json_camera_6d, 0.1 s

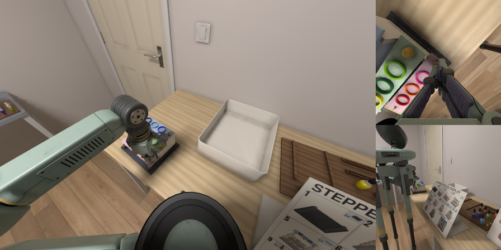R -151 131 506, 0 68 73, 6 73 -68, 0. Base. Camera 1348, 0 -69 -73
{"arm": {"position": [-0.151, 0.131, 0.506], "rotation": [0.998, -0.044, 0.047, 0.064, 0.728, -0.682], "gripper": 0.000}, "base": [0.000, 0.000, 0.000]}

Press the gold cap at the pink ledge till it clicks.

{"arm": {"position": [-0.151, 0.132, 0.506], "rotation": [0.998, -0.044, 0.047, 0.064, 0.727, -0.684], "gripper": 0.000}, "base": [0.000, 0.000, 0.000]}
